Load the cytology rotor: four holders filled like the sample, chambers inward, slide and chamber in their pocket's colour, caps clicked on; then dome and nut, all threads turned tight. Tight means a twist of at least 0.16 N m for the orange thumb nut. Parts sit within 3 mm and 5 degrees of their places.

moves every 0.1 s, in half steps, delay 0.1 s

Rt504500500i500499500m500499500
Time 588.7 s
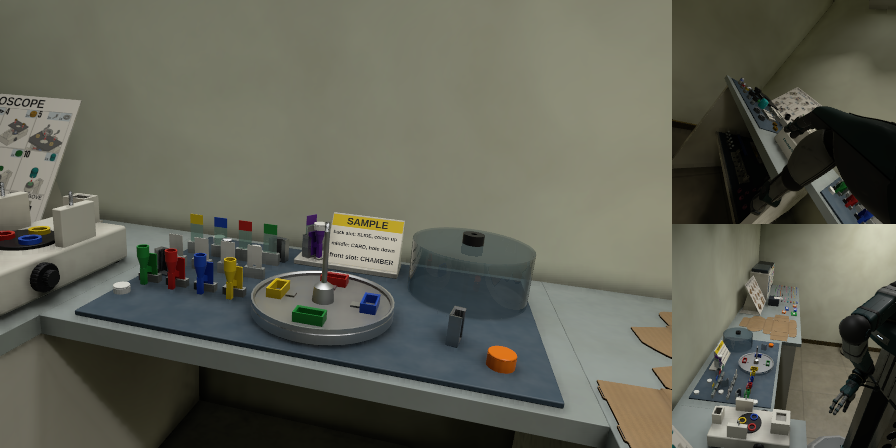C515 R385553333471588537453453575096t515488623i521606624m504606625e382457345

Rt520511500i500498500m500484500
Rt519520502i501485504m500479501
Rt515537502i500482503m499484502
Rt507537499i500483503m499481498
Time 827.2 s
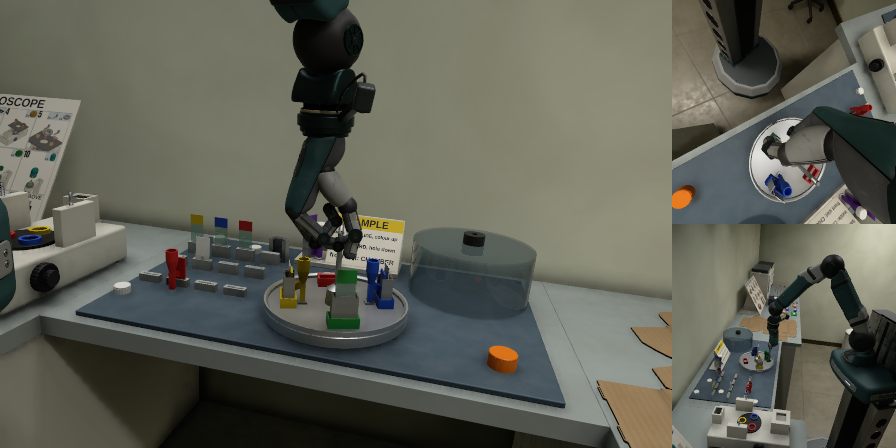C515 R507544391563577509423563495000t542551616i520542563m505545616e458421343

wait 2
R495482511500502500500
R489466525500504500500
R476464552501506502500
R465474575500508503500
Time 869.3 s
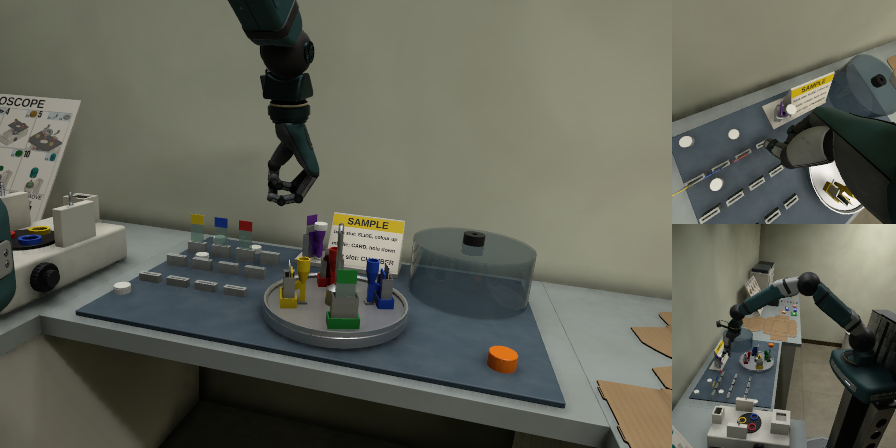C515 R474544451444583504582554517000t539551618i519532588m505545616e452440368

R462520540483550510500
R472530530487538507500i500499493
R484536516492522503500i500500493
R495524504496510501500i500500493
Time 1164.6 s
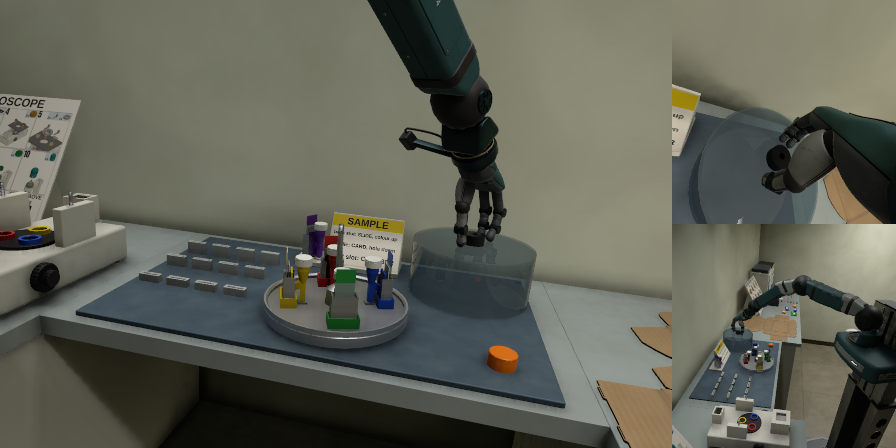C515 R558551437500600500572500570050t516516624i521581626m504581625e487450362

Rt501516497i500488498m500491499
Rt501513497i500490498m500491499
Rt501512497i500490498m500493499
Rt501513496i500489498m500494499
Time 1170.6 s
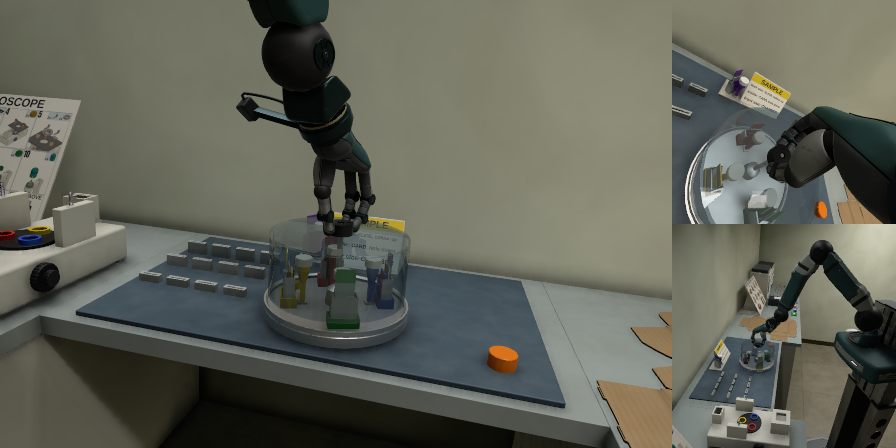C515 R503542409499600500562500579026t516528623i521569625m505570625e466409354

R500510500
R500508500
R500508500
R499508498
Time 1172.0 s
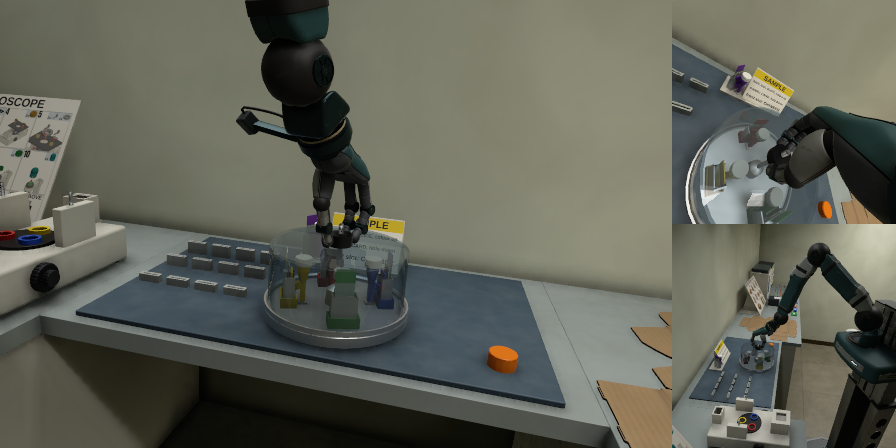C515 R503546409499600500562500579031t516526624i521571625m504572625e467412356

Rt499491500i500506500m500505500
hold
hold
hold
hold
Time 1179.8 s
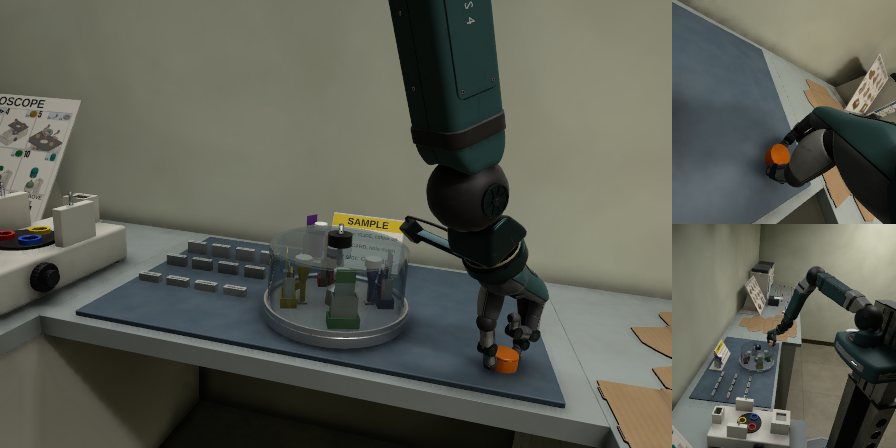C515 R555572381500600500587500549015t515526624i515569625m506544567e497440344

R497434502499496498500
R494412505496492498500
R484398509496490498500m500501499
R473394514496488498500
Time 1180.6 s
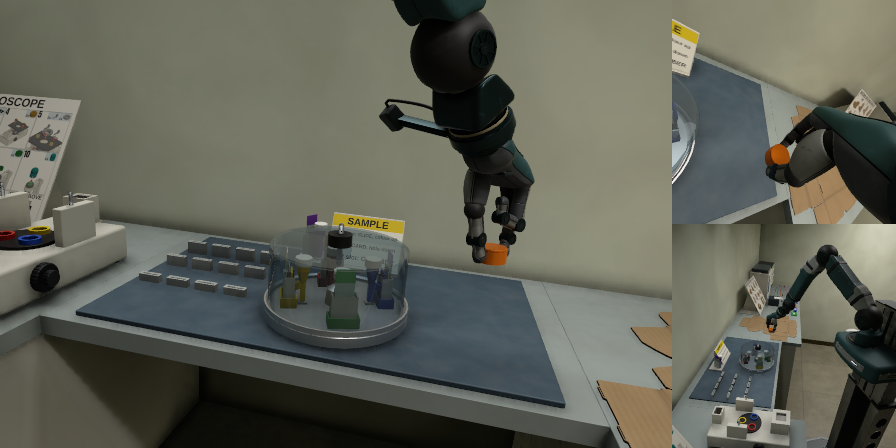C515 R546538386503600497580499560016t515526624i515569626m506545563e482412340

R403484553501482502500
R401496554502484503500
R401504554504484505500
R406510551504486505500
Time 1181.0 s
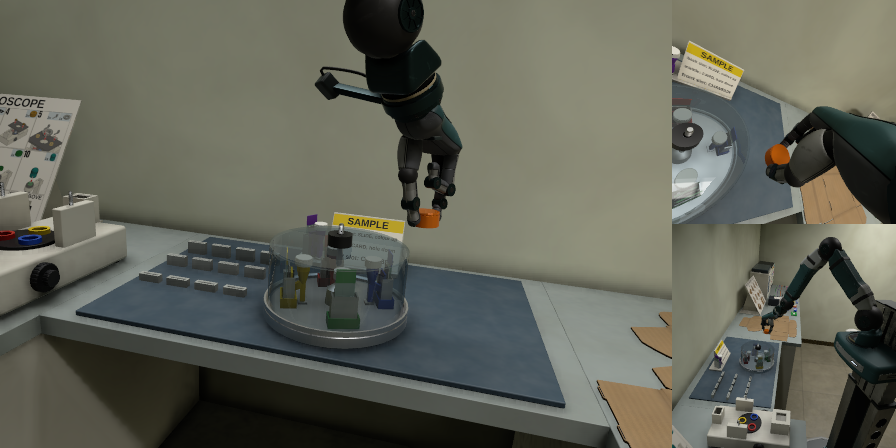C515 R526533396503600498572500569016t515526624i515569626m506545563e472405344

R426516541504490505500
R448518527502494503500
R473512514
R489506505
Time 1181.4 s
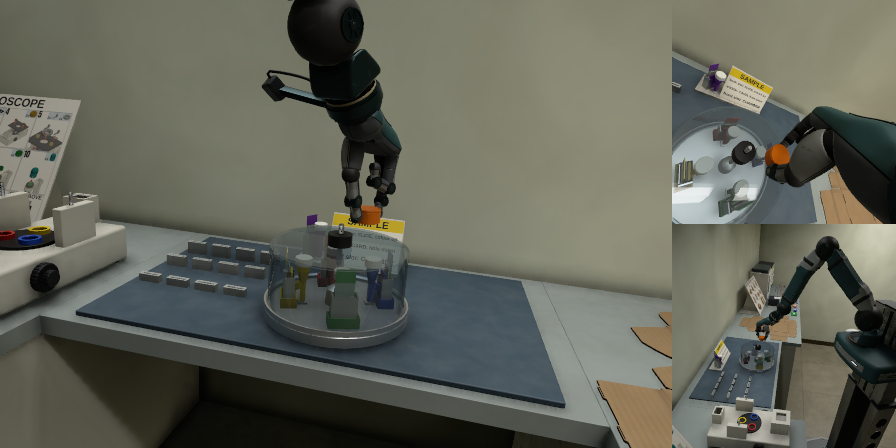C515 R511536404500600500566500575016t515526624i515569626m506545563e467405349

hold
R500500503500500500500
hold
hold
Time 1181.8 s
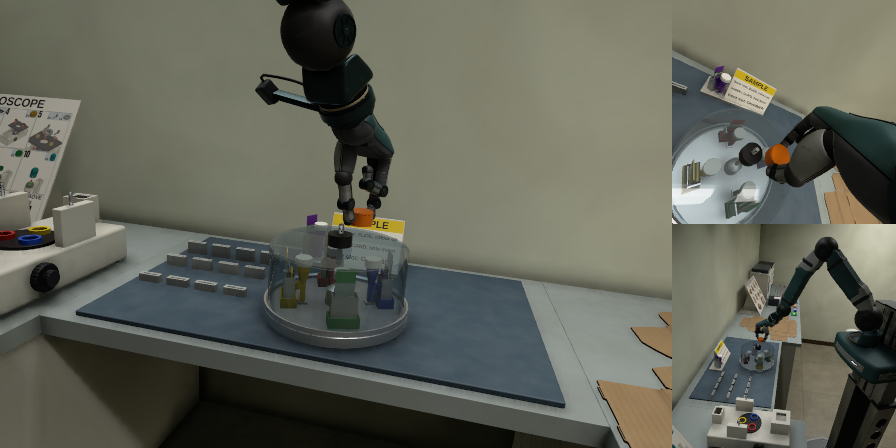C515 R510536405500600500566500575016t515526624i515569626m506545563e467406350

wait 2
R492500506500498500500
R484500512500496500500
R477500516500494500500
R476500518500494500500
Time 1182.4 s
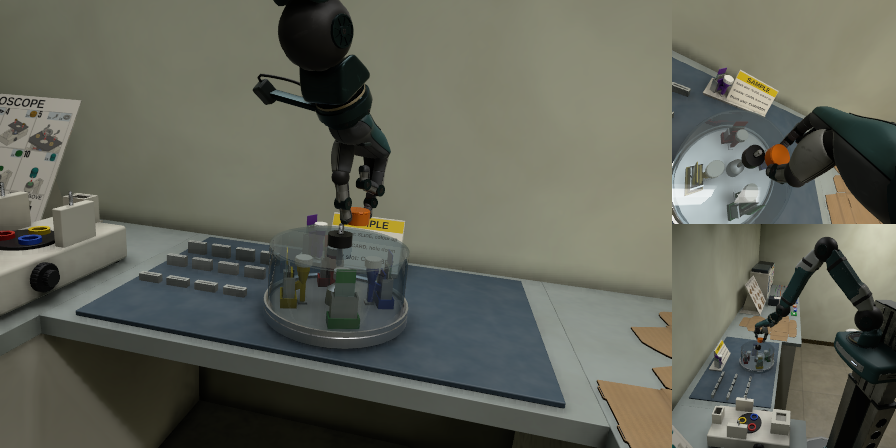C515 R508536406500600500565500576016t515526624i515569626m506545563e466406350

R481504514500494500500
R487506509
R494506505
R497502502
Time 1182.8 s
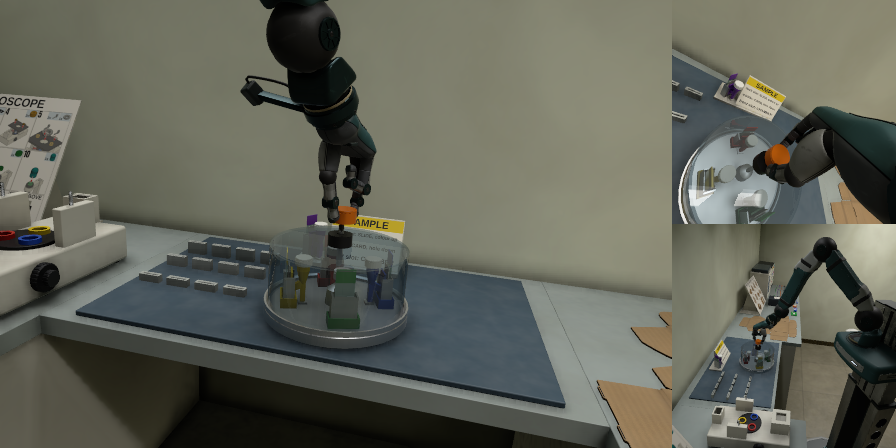C515 R504537409500600500562500579016t515526624i515569626m506545563e464406352

hold
hold
hold
R500504500
R500506500
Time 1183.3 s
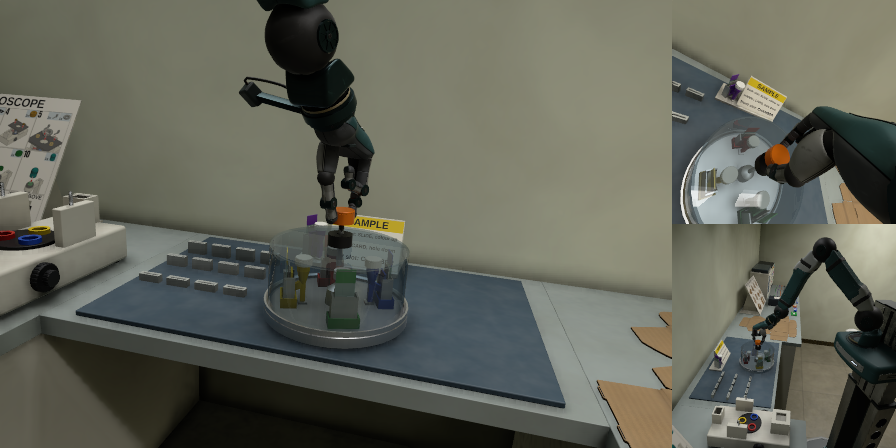C515 R504538409500600500562500579016t515526624i515569626m506545563e464406352

R500508500
R500508500
R500508500
R500508500
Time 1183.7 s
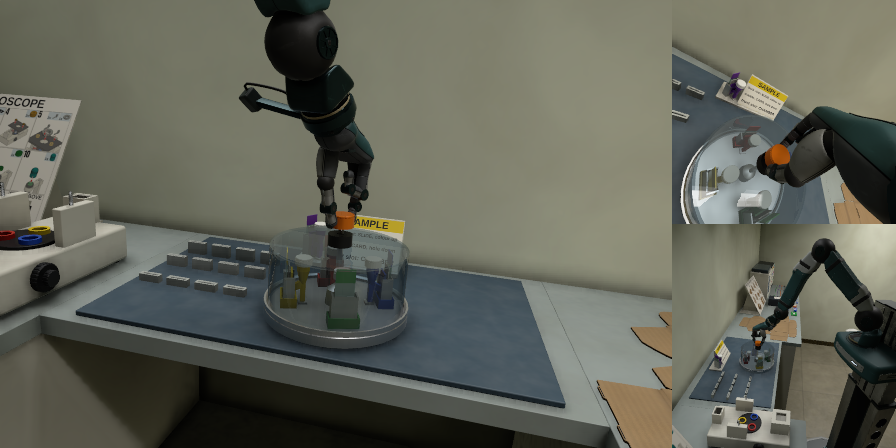C515 R504539409500600500562500579016t515526624i515569626m506545563e465407353

R500508500
R500508500
hold
R500500500
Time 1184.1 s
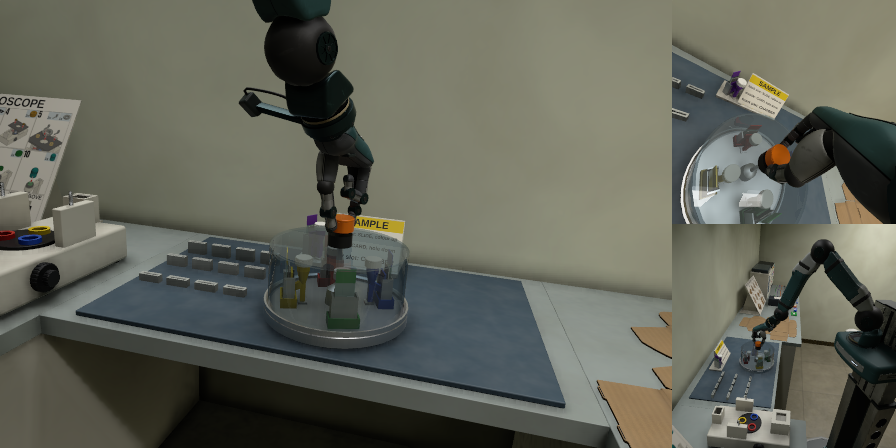C515 R504540409500600500562500579016t515526625i515569626m506545563e466408354

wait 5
Rt500508499i501492499m500500501
Rt500499500i500501500m500500502
Rt500495500i500505500m500500503
Rt496496500i505504500
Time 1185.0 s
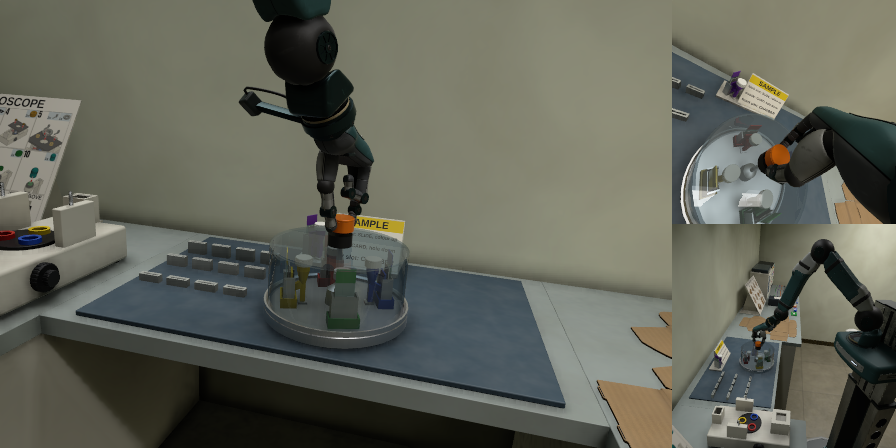C515 R504540409500600500562500579017t515525625i515570626m506544564e465408354

Rt488500500i511500500m500500502
Rt483505500i516495500m500500502
Rt484509500i515492500
Rt492509499i508492499m500500502
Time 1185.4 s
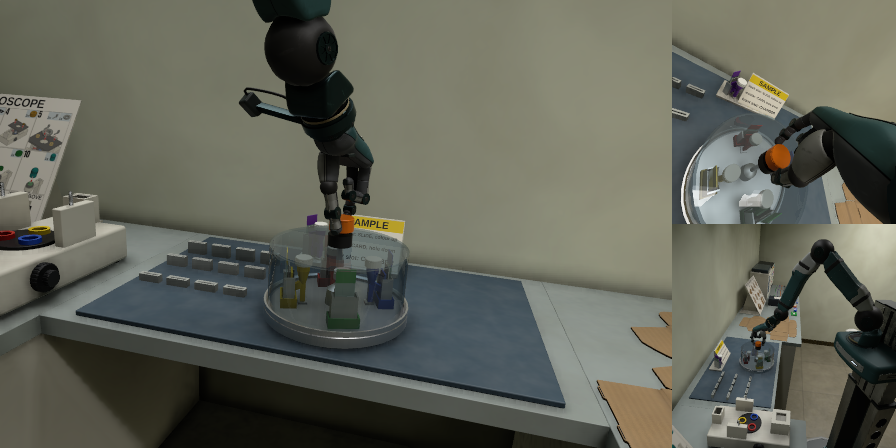C515 R504540409500600500562500579018t502524625i528570626m506544567e466408354

Rt501510500i500491499
Rt507511500i495489498
Rt509507501i494492499m500500501
Rt508506500
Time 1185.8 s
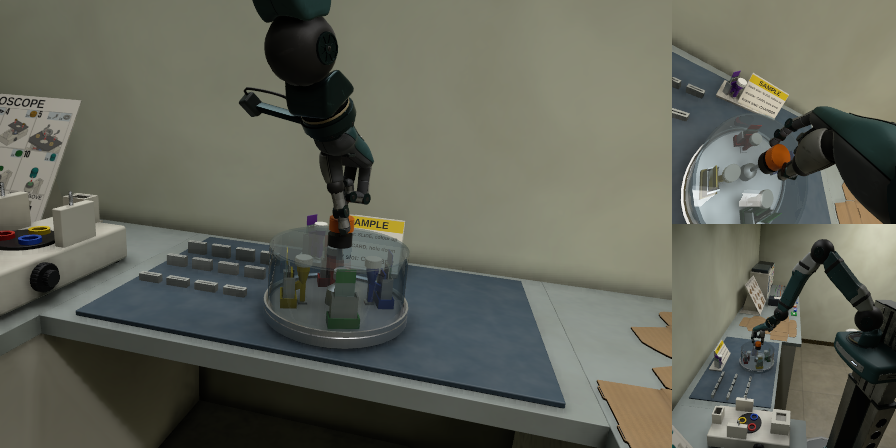C515 R504540409500600500562500579006t498533625i532562625m506544569e466408354

Rt509505499i495494498
Rt510505499i494495498
Rt511505499i493495498
Rt512505499i492495498m500500501
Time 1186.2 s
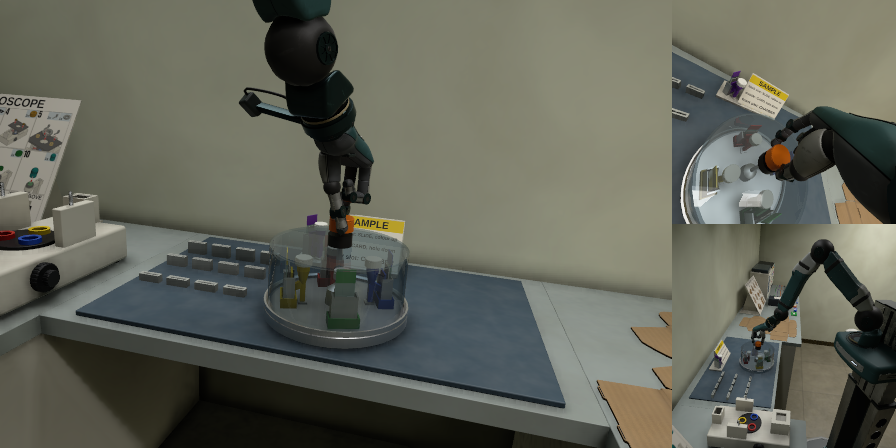C515 R504540409500600500562500579009t501530625i528564626m506544569e466408354

Rt513506498i492494497
Rt512508498i492493498
Rt511509498i494492498
Rt506500500i495501500
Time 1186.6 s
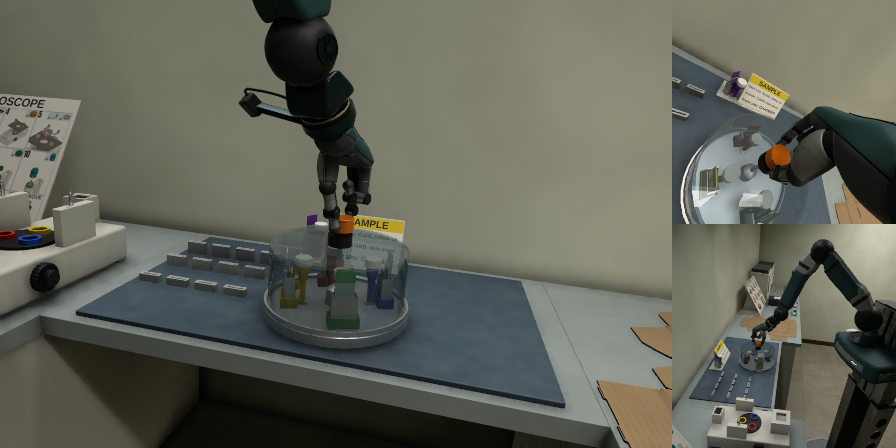C515 R504541409500600500562500579015t511526625i518568626m506544570e466408354

Rt504498500i498503500
Rt502496499i499505499
Rt499497499i502503499
Rt491499500i508501500
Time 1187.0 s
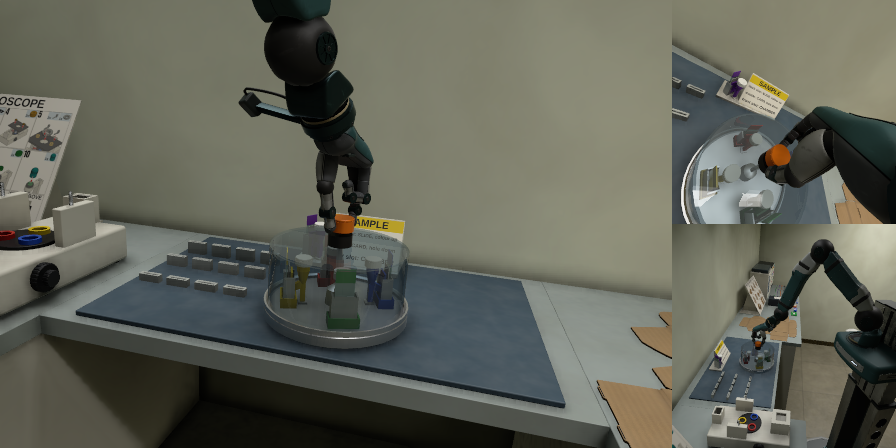C515 R504540409500600500562500579020t515523625i515572626m506544570e466408354

Rt485503500i515496500
Rt483508500i517492500
Rt488509500i511491500
Rt497510500i502491500
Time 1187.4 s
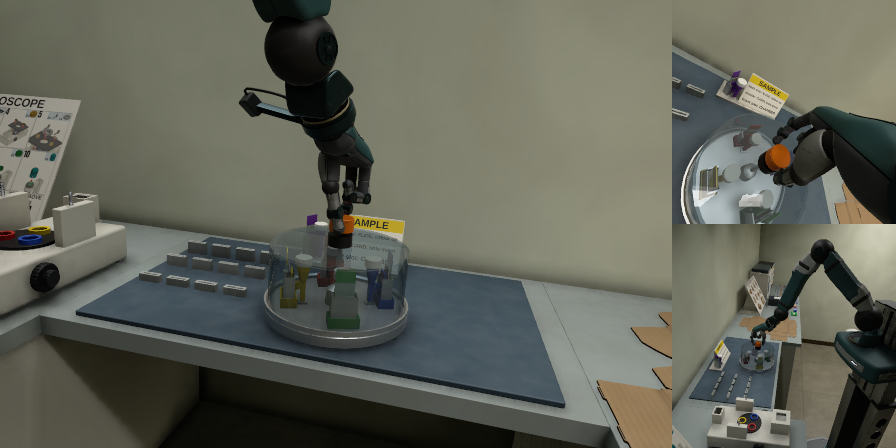C515 R504540409500600500562500579015t499526625i532568626m506544570e466408354

Rt505511500i496490499
Rt509511500i494490498
Rt509507500i495493498
Rt509505500i494494498
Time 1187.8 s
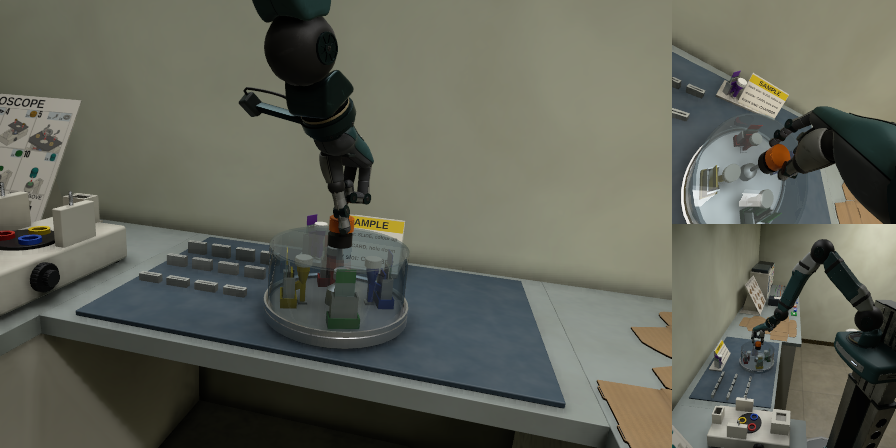C515 R504540409500600500562500579005t498533625i532562626m506544570e466408354

Rt510505500i494495498
Rt511505499i493495498
Rt512505498i492495497
Rt513506498i492494497
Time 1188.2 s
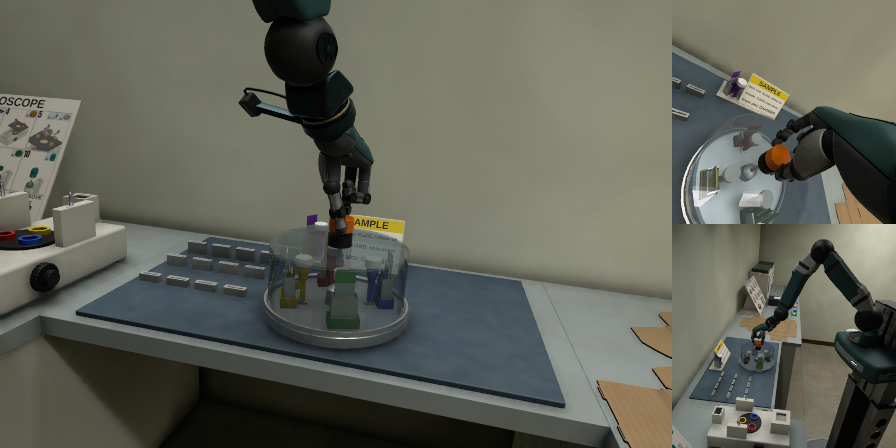C515 R504540409500600500562500579010t502529625i527565626m506544570e466408354

Rt512507498i492493498
Rt511509498i493492498
Rt509510498
Rt505499500i497501500
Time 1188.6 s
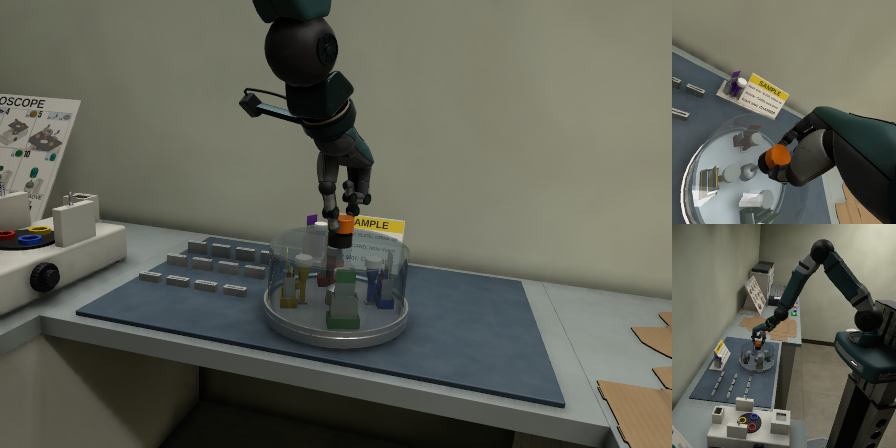C515 R504541409500600500562500579016t512526625i517569626m506544570e466408354

Rt502496500i499504500
Ri501505500
Rt495498499i506503499
Rt487502500i512499500
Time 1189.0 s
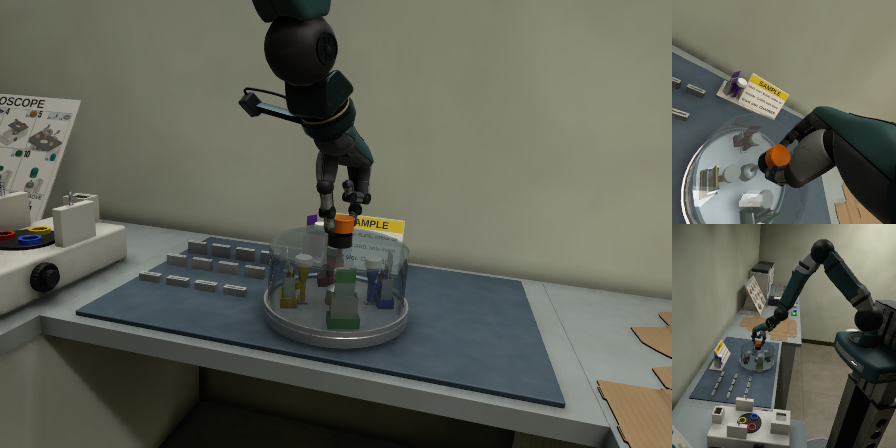C515 R504540409500600500562500579021t515522625i516573626m506544570e466408354

Rt483506500i516494500
Rt485508499i514492500
Rt494509499i507491499
Rt502510500i498490499
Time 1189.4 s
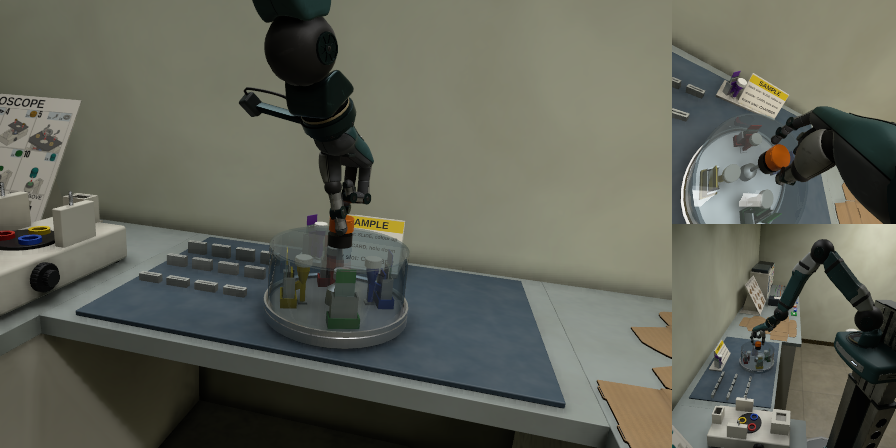C515 R504540409500600500562500579013t497528625i533567626m506544570e466408354

Rt508511500i494489498
Rt509507501i494492499
Rt509506500
Ri494494498
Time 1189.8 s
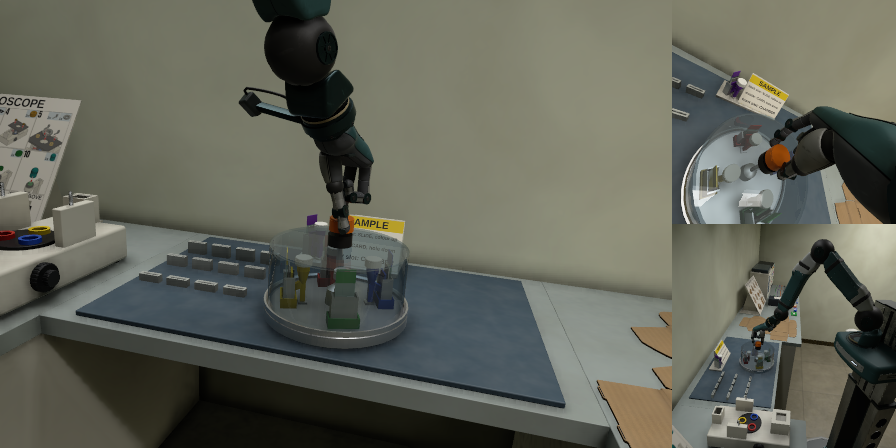C515 R504540409500600500562500579006t499532625i531562626m506544570e466408354

Rt510505499i493495498
Rt511505498i492495497
Rt513505498i492495497
Rt513507498i492494498
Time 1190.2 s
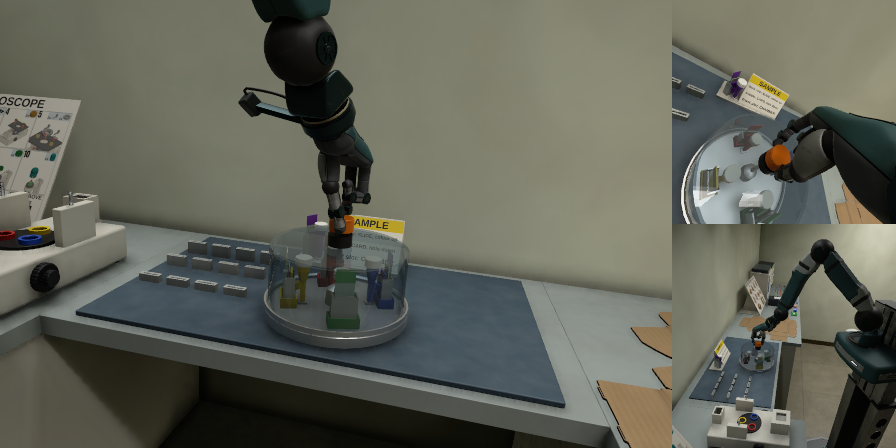C515 R504540409500600500562500579012t503528625i525566626m506544570e465408354

Rt513508498i493493498
Ri494492498
Rt505500500i496500500
Rt503497500i498503500
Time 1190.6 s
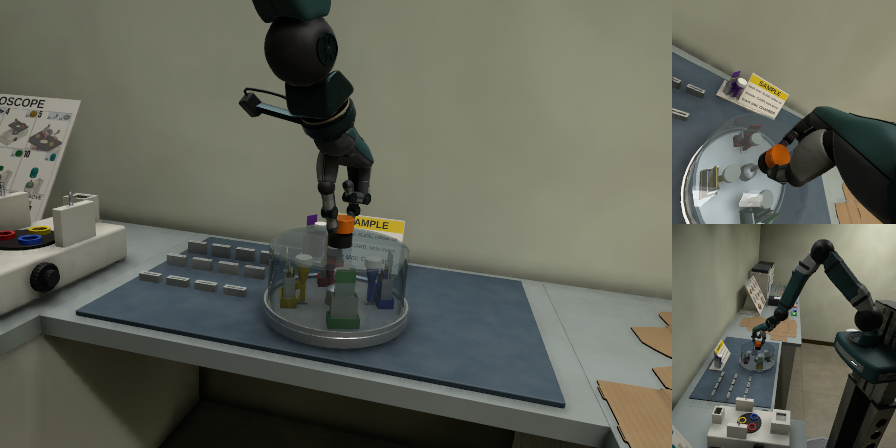C515 R504541409500600500562500579016t514525625i516569626m506544570e466408354

Rt501496500i499504500
R500500500t498497500i503503500
Rt490500500i510500500
Rt484505500i516496500
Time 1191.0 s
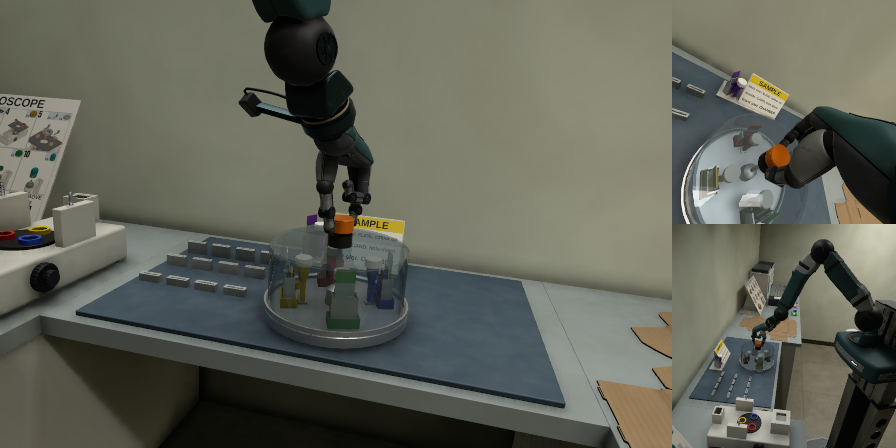C515 R504540409500600500562500579022t514522625i516573626m506544570e466408354

Rt483509499i516492499
Rt490509499i510491499
Rt499510499i501491499
Rt506511500i495490499
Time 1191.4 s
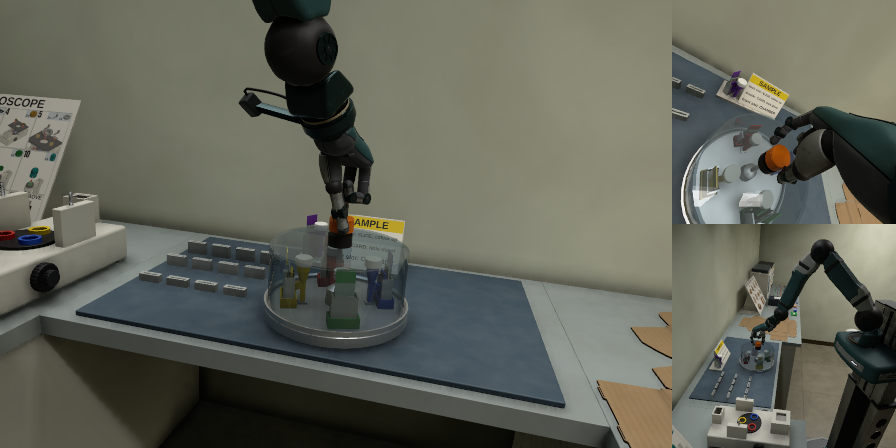C515 R504540409500600500562500579010t496529624i534565625m506544570e466408354

Rt508510500i494490499
Rt509506501i495494499
Rt509505500i495494498
Rt510505499i494495497
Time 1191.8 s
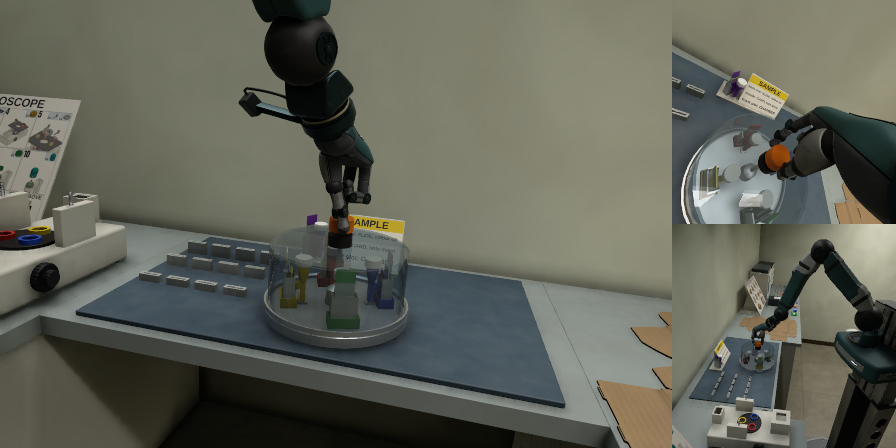C515 R504540409500600500562500579006t499532625i531562626m506544570e466408354

Rt511505499i493495498
Rt512505499i492496498
Rt513506498i492495498
Rt513508498i492494498
